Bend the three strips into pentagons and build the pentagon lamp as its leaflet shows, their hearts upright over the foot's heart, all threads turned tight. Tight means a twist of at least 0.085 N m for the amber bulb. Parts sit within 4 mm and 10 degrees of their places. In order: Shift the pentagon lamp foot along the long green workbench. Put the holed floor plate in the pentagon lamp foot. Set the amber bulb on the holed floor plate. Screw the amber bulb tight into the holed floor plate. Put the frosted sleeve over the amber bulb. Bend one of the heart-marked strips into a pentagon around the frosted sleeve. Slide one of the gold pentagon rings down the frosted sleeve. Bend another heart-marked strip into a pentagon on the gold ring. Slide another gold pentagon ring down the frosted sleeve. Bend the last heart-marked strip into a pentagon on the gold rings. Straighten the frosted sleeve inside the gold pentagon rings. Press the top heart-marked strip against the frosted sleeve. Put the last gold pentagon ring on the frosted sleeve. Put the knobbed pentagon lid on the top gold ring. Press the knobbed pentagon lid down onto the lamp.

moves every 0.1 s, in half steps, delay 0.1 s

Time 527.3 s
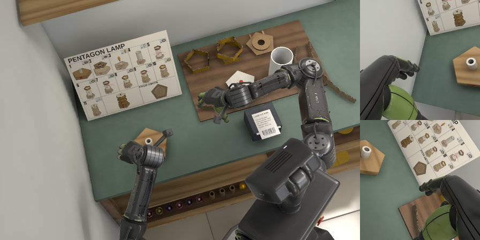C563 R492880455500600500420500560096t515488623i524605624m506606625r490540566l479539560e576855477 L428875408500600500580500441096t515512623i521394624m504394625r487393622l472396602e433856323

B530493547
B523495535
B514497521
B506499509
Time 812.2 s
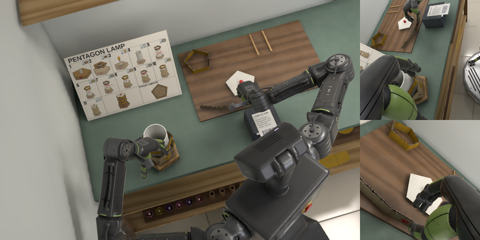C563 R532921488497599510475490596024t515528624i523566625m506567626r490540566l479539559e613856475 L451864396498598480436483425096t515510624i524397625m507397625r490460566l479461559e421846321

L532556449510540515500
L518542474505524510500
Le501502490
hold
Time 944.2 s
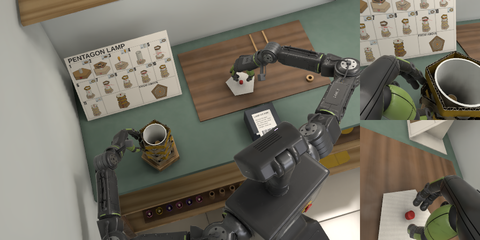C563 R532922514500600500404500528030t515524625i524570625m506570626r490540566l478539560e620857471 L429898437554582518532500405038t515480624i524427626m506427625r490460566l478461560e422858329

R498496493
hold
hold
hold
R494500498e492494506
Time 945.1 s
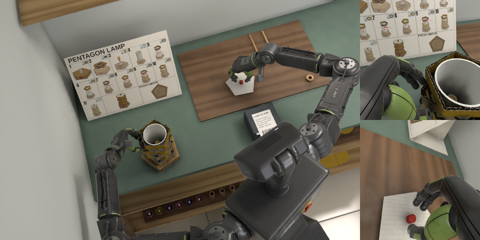C563 R531925513500600500404500528028t515525625i524569625m506569626r490540566l478539560e618858472 L428898437554582518532500405038t515480624i524427626m506427625r490460566l478461560e422858329

R501516498i500495500m500494500e495504503
Rt500506500i500495500m500494500
Rt500505500i500495500m500494500
R501498498t500506500i500494500m500494500
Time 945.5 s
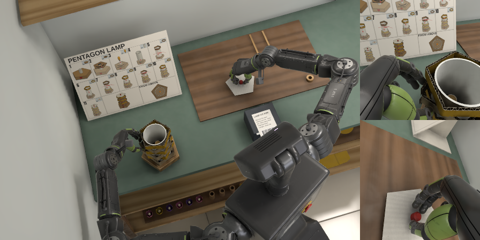C563 R531928513500600500404500527015t515532625i524563626m506562626r490540566l478539560e617858472 L429898437554582518532500405038t515480624i524427626m506427625r490460566l478461560e422859329

Rt500502500i500494500
Rt500501499i500494500m500499499
Ri499494500
Rt501508498i499498499m500496498
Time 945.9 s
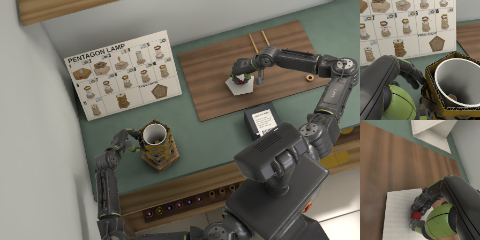C563 R531928514500600501404500527010t515533625i524557626m507559626r490540566l478539560e617859472 L429898437554582518532500405038t515480624i524427626m506427625r490460566l478461560e422859329

Rt501512497i499498498m500494498r500500497l501500498
Rt501511498i499499499
Rt501509498i499498499r500500497l501500497
R499492498i499497499r500500497
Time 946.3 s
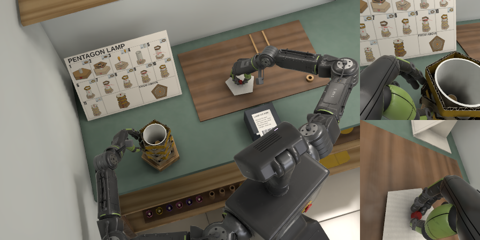C563 R531928514500600500404500527008t515535625i524558626m507559626r490540564l479539558e617859472 L429898437554582518532500405038t515480624i524427626m506427625r490460566l478461560e422859329

R497466495m499494498r500500497l500500498
R494436492500496500500
R479414479500492500500t500508498r500501498l500501498
R462406466500490500500
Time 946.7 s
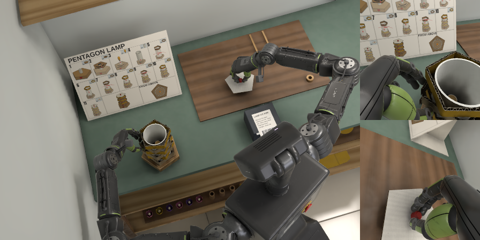C563 R530919512500600500403500525008t515535625i524558626m506559626r490540561l479539555e618856472 L429898437554582518532500405038t515480624i524427626m506427625r490460566l478461560e422859329

R447410453500490500500
R437420444500490500500m500495498r499501499l500501499
R431428438500490500500
R429436435498490499500
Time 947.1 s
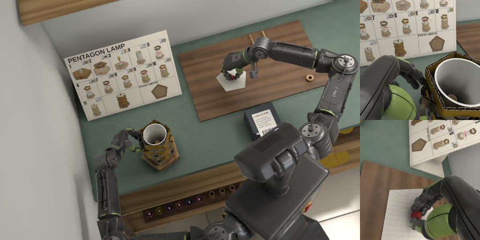C563 R518901502500600501402500517008t515535625i524557626m506559626r490541559l479541554e612855476 L428898437554582518532500405038t515480624i524427626m506427625r490460566l478461560e422859329

R426440432498490499500
R423446429500490500500e428496525
R422452431500488500500e422490523
R421454429499488502500
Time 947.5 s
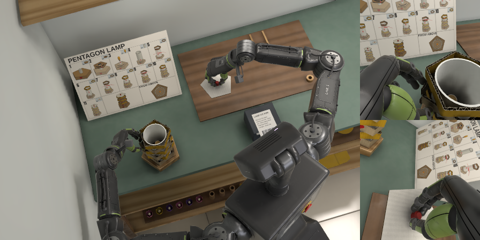C563 R501889488500600500400500510008t515535625i524557626m506559626r490541559l478541554e597854481 L428898437554582518532500405038t515480624i524427626m506427625r490460566l478461560e422858329

R422458427499490502500
R420460426500490500500
R420466426500490500500
R420470426499490502500t499508497e402482498
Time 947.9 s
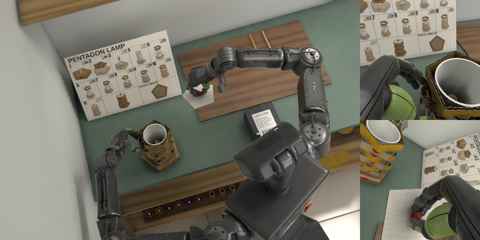C563 R484880472500600500400500501008t515535625i524557626m506559626r490541559l478541554e577852483 L428898437554582518532500405038t515480624i524427626m506427625r490460566l478461560e422858329

R420472426499490502500
R416474423502488501500
R416482423502488501500
R418488426499490502500
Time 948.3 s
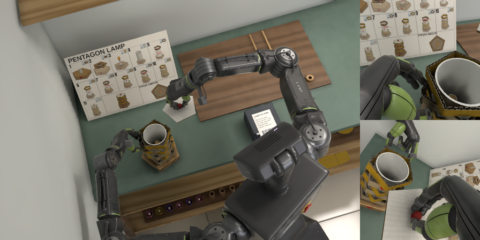C563 R465875456500600501400500493008t515535625i524557626m506559626r490541559l478541554e556849480 L428898437554582518532500405038t515480624i524427626m506427625r490460566l478461560e422858329

R421500429499490502500t499509498r500501499
R426510432499490502500t500510498i499496499l500500499
R446524449499492502500t500511497r500501498l500500498e444502471
R468534468501494502500m500494498e470510483
